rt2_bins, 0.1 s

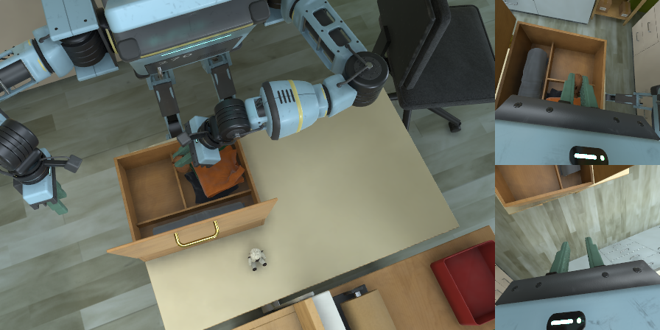R 414 -394 1080, 26 0 -97, 96 -4 26, 30. L 372 -124 992, -7 -66 -75, -99 10 0, 12. Base. Camera 786 -108 2017, -32 13 -94, 34 94 1

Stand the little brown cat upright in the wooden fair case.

0 128 128 128 128 128 128 185 125 114 126 128 128 128 232 128 128 128
